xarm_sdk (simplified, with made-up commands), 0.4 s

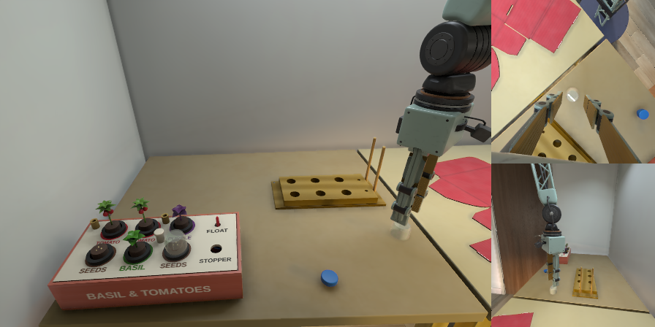R 243 -602 84, 1 1 -100, 77 64 1, 58. Base. Camera 606 -109 487, 1 -88 -48, -100 1 -4
arm.set_servo_cartesian([242.6, -602.2, 84.3, 179.3, 0.0, 129.9])
arm.set_gripper_position(280)
base.move(0.0, 0.0, 0.0)

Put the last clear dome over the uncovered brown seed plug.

arm.set_servo_cartesian([241.8, -602.7, 77.8, 180.0, -0.2, 129.9])
